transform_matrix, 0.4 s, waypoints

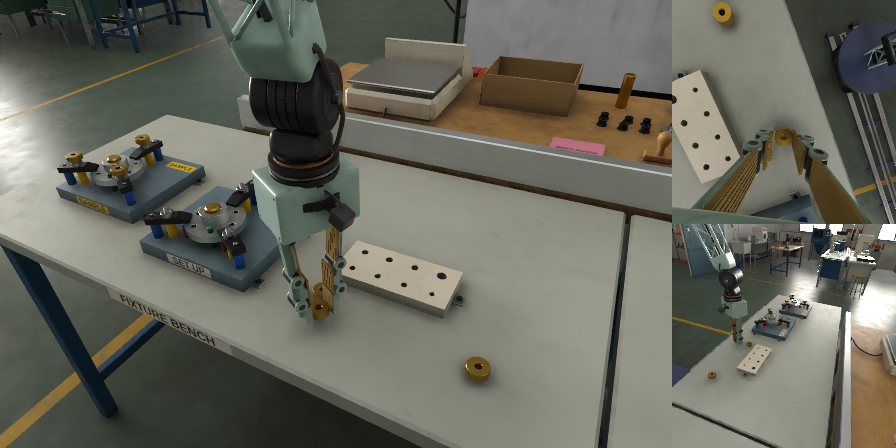R 717 109 52, 1 1 -100, -87 48 0, 33. Base. Camera 287 -204 579, 69 43 -58, 50 -86 -5
matrix: -0.485 -0.875 0.007 0.717 -0.875 0.485 0.006 0.109 -0.008 -0.003 -1.000 0.052; gripper: 0.033
base: 0.000 0.000 0.000

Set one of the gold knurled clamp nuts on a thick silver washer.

matrix: 0.067 -0.998 0.004 0.727 -0.998 -0.067 0.001 0.155 0.000 -0.005 -1.000 0.094; gripper: 0.022
